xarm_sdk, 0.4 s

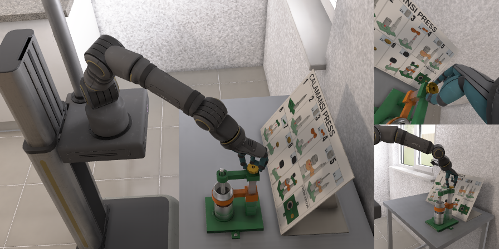R 502 -318 1045, 0 0 -100, 97 -26 0, 15, tips 13 20 104, 12 58 105, 5 38 53. Base. Camera 383 -985 1896, -4 70 -71, 100 -1 -8
arm.set_servo_cartesian([501.7, -317.6, 1045.0, -179.8, 0.0, 75.0])
arm.set_gripper_position(161)
arm.move_thumb(12.8, 19.9, 104.3)
arm.move_index(12.4, 57.9, 105.4)
arm.move_middle(5.4, 37.5, 53.1)
base.move(0.0, 0.0, 0.0)

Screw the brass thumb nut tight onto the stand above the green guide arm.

arm.set_servo_cartesian([501.9, -316.9, 1042.6, -179.8, 0.0, 75.0])
arm.set_gripper_position(0)
arm.move_thumb(13.8, 31.0, 101.7)
arm.move_index(14.7, 46.8, 102.8)
arm.move_middle(5.4, 37.6, 53.0)
base.move(0.1, -0.2, 0.0)
